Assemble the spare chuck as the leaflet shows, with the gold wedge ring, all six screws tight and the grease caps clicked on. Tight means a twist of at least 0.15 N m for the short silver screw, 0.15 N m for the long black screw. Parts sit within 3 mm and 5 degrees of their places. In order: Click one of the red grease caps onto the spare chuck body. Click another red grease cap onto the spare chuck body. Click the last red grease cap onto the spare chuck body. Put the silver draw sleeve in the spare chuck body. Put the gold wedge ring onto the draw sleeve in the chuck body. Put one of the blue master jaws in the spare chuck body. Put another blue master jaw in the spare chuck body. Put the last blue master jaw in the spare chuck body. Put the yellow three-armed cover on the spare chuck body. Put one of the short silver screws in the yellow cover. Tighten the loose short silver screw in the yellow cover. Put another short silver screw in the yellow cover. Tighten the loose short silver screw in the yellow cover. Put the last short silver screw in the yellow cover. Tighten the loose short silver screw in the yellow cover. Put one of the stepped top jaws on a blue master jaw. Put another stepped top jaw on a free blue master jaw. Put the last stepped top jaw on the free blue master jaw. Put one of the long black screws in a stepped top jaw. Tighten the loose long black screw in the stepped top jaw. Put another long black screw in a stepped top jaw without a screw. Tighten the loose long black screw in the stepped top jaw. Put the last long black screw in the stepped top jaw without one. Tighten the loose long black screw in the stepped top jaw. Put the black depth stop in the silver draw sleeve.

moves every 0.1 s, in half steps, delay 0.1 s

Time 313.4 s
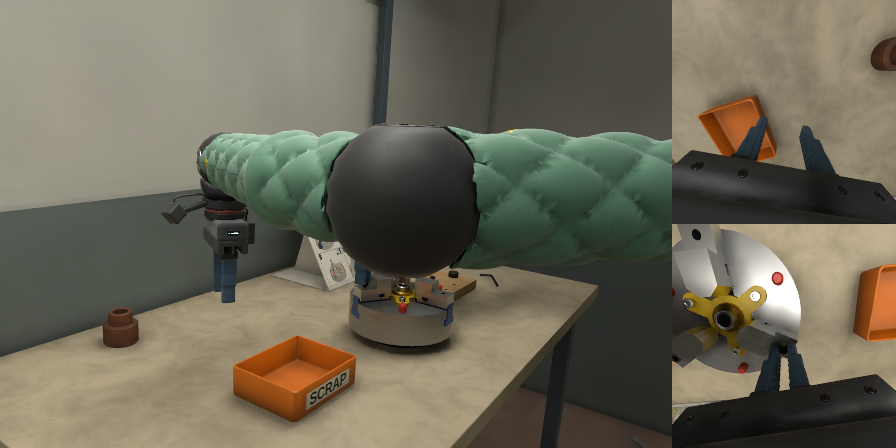C512 R518585510500600500443500418012e622549580 L459579466499600500459500591046e518516353

R504496500500576500504
R502496499500530500500
R502498499
hold
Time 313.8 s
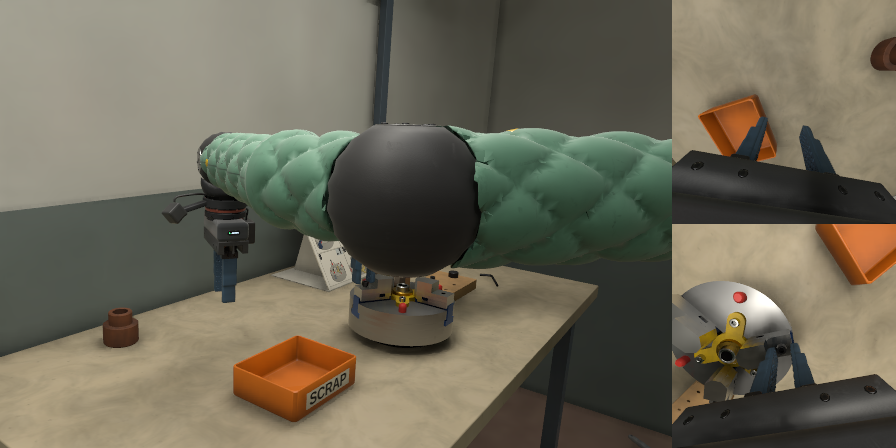C512 R518585510500600500409500459016e622552579 L459579466499600500459500591046e518516353

R503498501500468500500
R500496500500424500500
R497496499500398500500
R499496498498392501500
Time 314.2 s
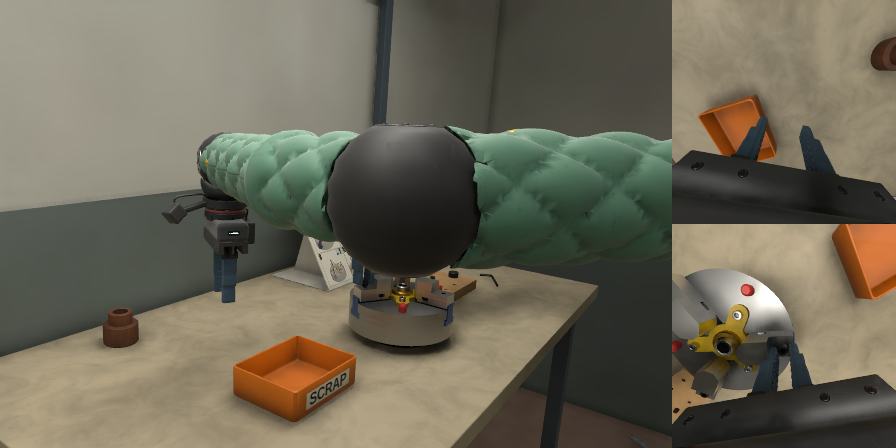C512 R518585510500600500423500436016e622550580 L459579466499600500459500591046e518516353

R501496497498392501500e486484492
R501496495500394500500
R501496493500390500500
R501496495500390500500
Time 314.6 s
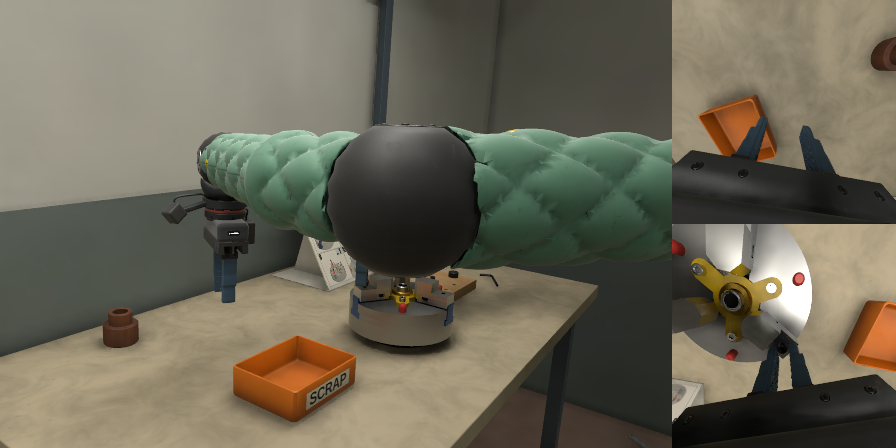C512 R517585509501600500493500400016e621545580 L459579466499600500459500591046e518516353

R506496494500386500500
R507496496498388501500
R508496498498388501500
R511496499500388500500e495496496
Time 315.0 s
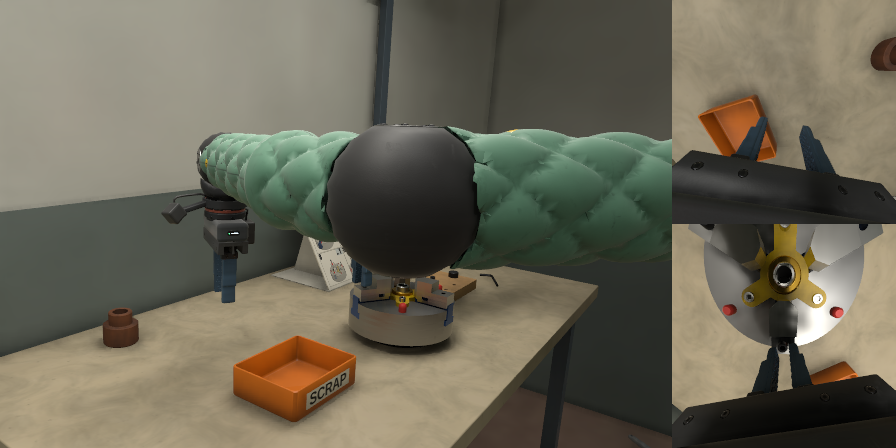C512 R517585508500600500570500429016e620540581 L459579466499600500459500591046e518516353

R509494500500392500500
R507496501500390500500
R506496503500394500500
R506498503500416500484
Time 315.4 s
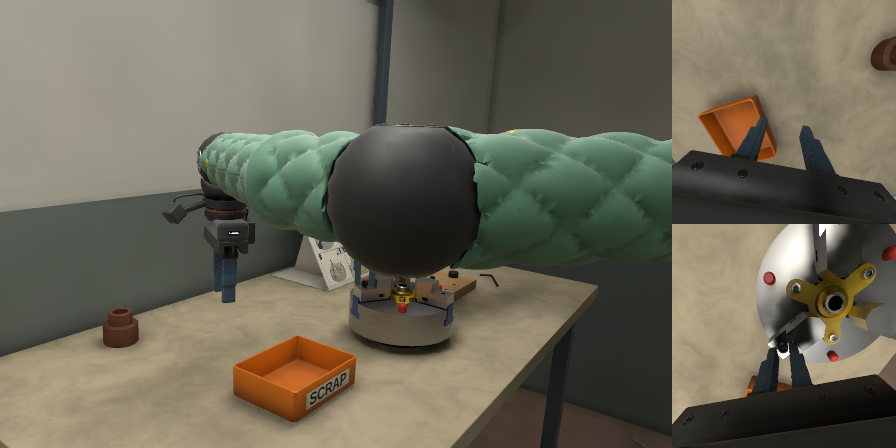C512 R519585508500600501600500504016e621536583 L459579466499600500459500591046e518516353

R504498502500460500500
R503496501
hold
R502496499500526500500
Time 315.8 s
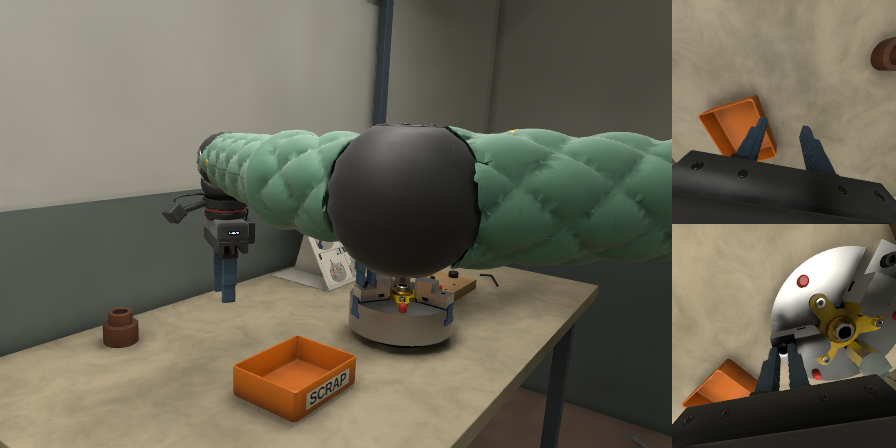C512 R519585508500600501591500541012e621535583 L459579466499600500459500591046e518516353

R502496499500568500500
R500496500500598500500
R501496502500608500500
R501496502500608500500
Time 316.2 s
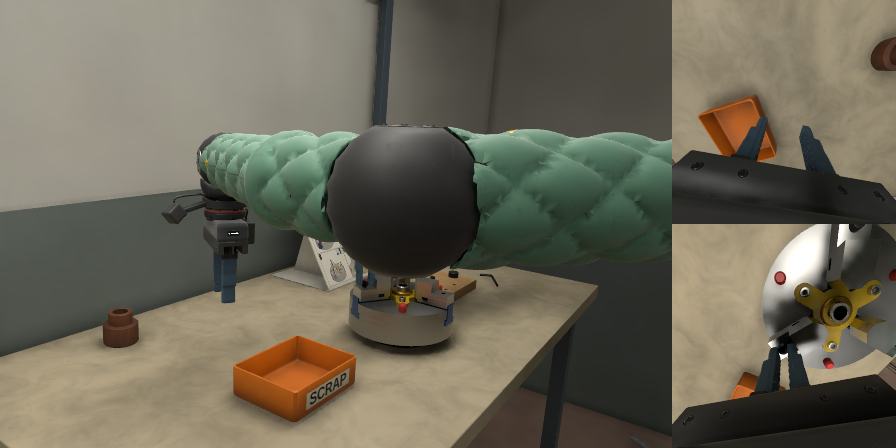C512 R519585508500600501600500499012e621536583 L459579466499600500459500591046e518516353

R501496502500608500500
R502496503500610500500e494530485
R502496503500608500500
R502496503500608500500
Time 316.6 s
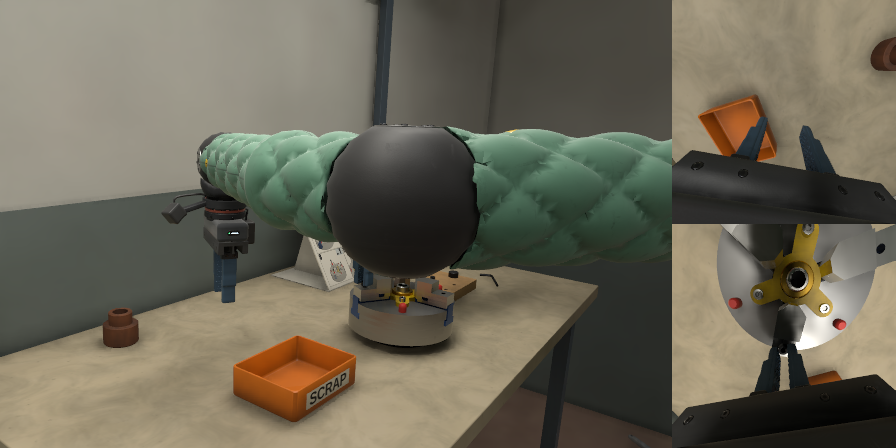C512 R518585509500600500568500426012e621540582 L459579466499600500459500591046e518516353

R504496502500610500500
R504496502500608500500
R504496502500606500500
R505496504500608500500e496534484
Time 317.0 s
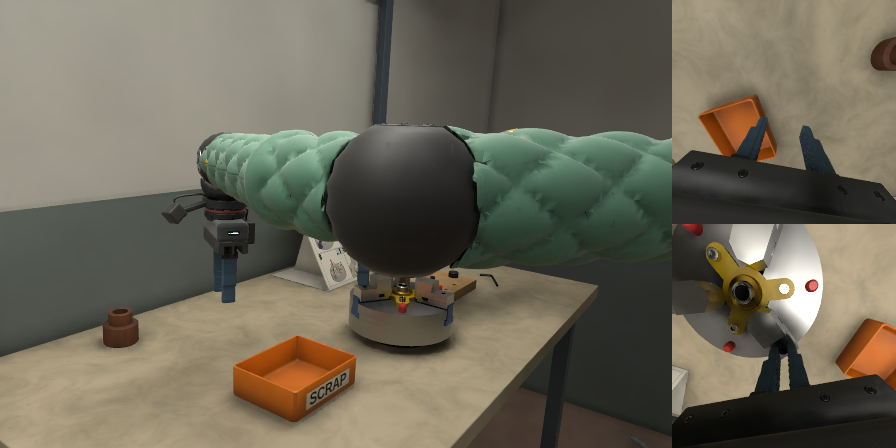C512 R518585510500600500493500400012e622545581 L459579466499600500459500591046e518516353

R506496503500610500500
R505496501500608500500
R505496501500598500514
R504496500500556500504
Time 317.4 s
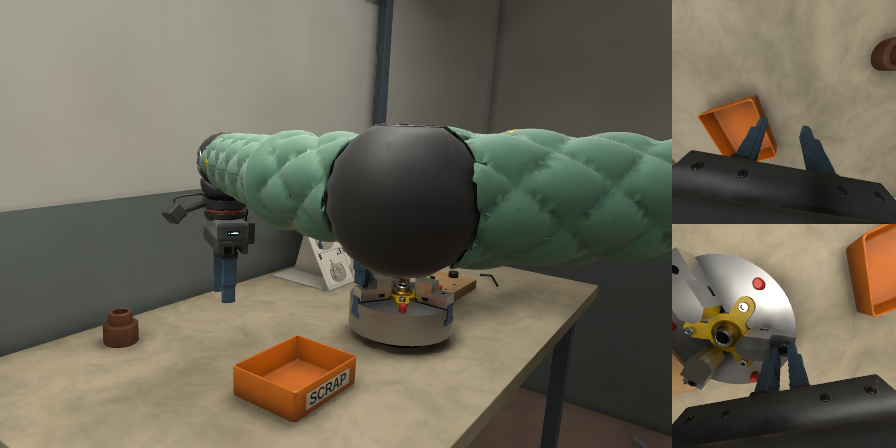C512 R518585510500600500422500438012e622551580 L459579466499600500459500591046e518516353

R502496499500520500500
hold
hold
hold
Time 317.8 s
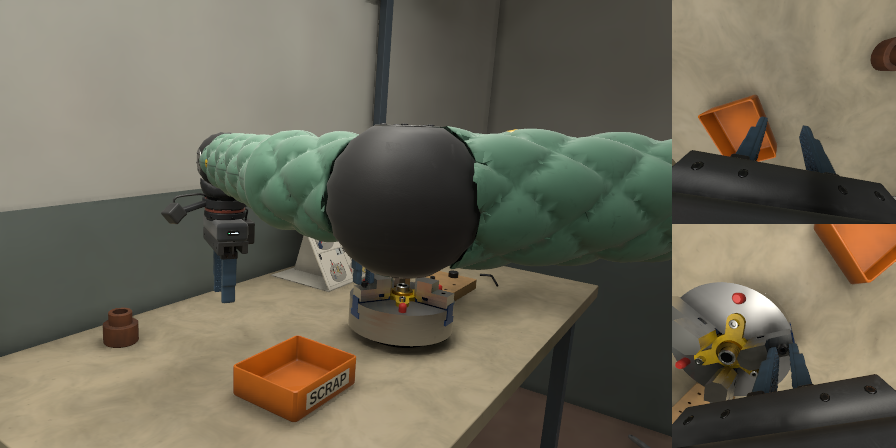C512 R518585510500600500408500460016e622552579 L459579466499600500459500591046e518516353

hold
hold
R503498501500454500500
R500498500500408500500
R498496501500390500500
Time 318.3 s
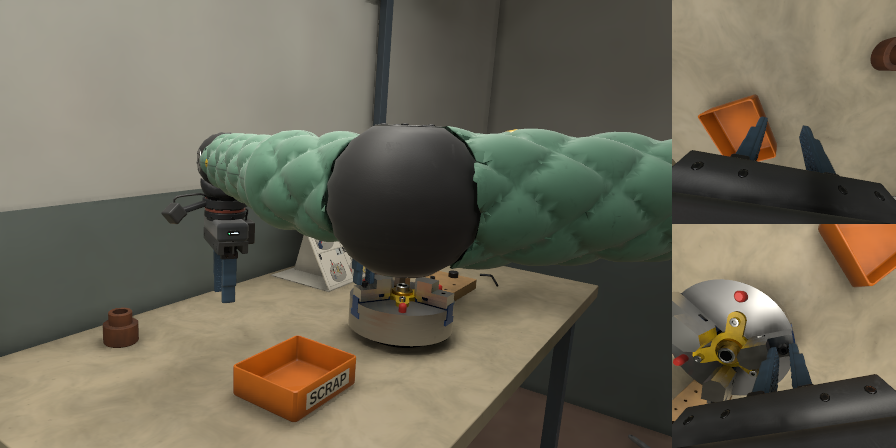C512 R518585510500600499414500449015e622552580 L459579466499600500459500591046e518516353

R499496498500390500500
R500496496500390500500
R501496493498390501500
R501494495498392501500e488488491
